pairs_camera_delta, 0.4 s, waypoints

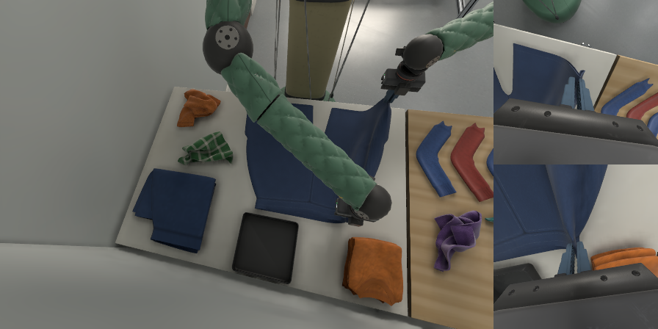R 329 164 766, 12 35 93, 97 16 -19, 7. L 511 -236 839, 12 35 93, 97 16 -19, 6. Base. Camera 881, -13 -35 -93

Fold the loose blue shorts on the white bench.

R: position x=-24 y=-12 z=-21 rotation rx=+0.1 ry=+0.0 rz=+0.0 | L: position x=-45 y=-23 z=-37 rotation rx=+0.1 ry=+0.0 rz=+0.0 grip=-1 | base forward=+0 left=+0 turn_left=+0.0
